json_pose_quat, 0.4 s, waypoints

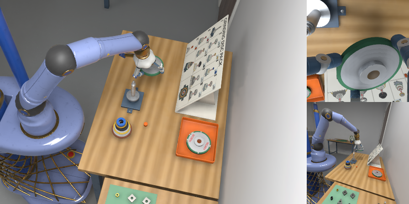R 455 304 183, 13 25 -96, 45 85 28, 92, tips 0 -32 133, 58 28 151, -59 28 151. Base. Camera 559 -595 1402, -3 52 -86, 98 19 8
{"arm": {"position": [0.455, 0.304, 0.183], "rotation": [0.035, 0.237, 0.961, 0.137], "gripper": 0.092, "thumb": [0.000, -0.032, 0.133], "index": [0.058, 0.028, 0.151], "middle": [-0.059, 0.028, 0.151]}, "base": [0.000, 0.000, 0.000]}

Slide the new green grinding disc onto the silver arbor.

{"arm": {"position": [0.416, 0.244, 0.201], "rotation": [0.034, 0.253, 0.957, 0.135], "gripper": 0.077, "thumb": [0.000, -0.031, 0.133], "index": [0.036, 0.023, 0.153], "middle": [-0.036, 0.023, 0.153]}}
